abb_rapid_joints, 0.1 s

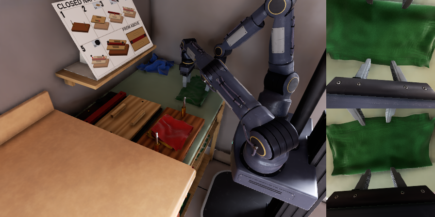R joints -52 29 -66 125 17 29 -23, 389 -241 45, 18 0 -98, -1 -100 0, 50. L joints -40 90 25 17 -39 90 -130, 520 -240 33, -2 0 -100, -2 100 0, 50. Torso joints 437. Base. Camera 161 797 680, 35 -71 -61, -89 -45 1
T_ROB_R: MoveAbsJ [-52.3,29.5,-65.9,125.2,17.3,29.0,-22.9], vmax, fine, tool0;
T_ROB_R: g_MoveTo 50.4;
T_ROB_L: MoveAbsJ [-40.0,90.5,25.0,16.6,-38.7,90.4,-129.7], vmax, fine, tool0;
T_ROB_L: g_MoveTo 50.4;
Set_torso [437.2];
Set_base [0.0,0.0,0.0];

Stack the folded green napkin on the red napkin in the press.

T_ROB_R: MoveAbsJ [-49.6,30.4,-63.2,125.4,18.5,27.3,-23.9], vmax, fine, tool0;
T_ROB_L: MoveAbsJ [-40.1,91.2,25.0,15.4,-38.7,90.6,-130.1], vmax, fine, tool0;
